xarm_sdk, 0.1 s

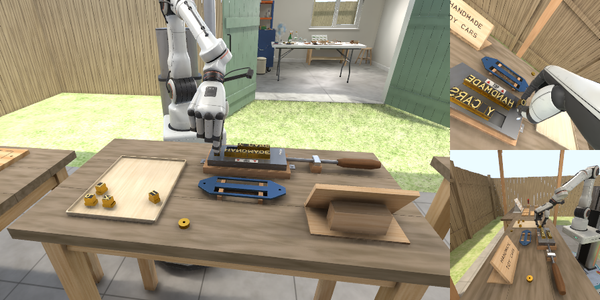R 555 75 933, 6 -1 -100, 94 -32 6, 4, tips 22 48 176, 22 85 178, 9 62 98, -14 57 87, -30 56 79. Base. Camera 1246 -40 1294, -86 17 -47, 20 98 -1
arm.set_servo_cartesian([554.8, 75.1, 933.0, 176.5, -0.3, 71.1])
arm.set_gripper_position(27)
arm.move_thumb(21.5, 47.6, 176.5)
arm.move_index(22.4, 84.6, 178.0)
arm.move_middle(9.2, 61.9, 98.3)
arm.move_ring(-13.7, 56.9, 87.4)
arm.move_little(-29.7, 56.3, 78.6)
base.move(0.0, 0.0, 0.0)

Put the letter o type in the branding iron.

arm.set_servo_cartesian([549.7, 83.8, 957.2, 175.6, -0.3, 71.1])
arm.set_gripper_position(0)
arm.move_thumb(22.5, 60.5, 173.0)
arm.move_index(24.3, 72.5, 174.3)
arm.move_middle(9.2, 61.9, 94.5)
arm.move_ring(-13.7, 57.9, 83.4)
arm.move_little(-29.7, 57.3, 75.7)
base.move(0.0, 0.1, 0.0)
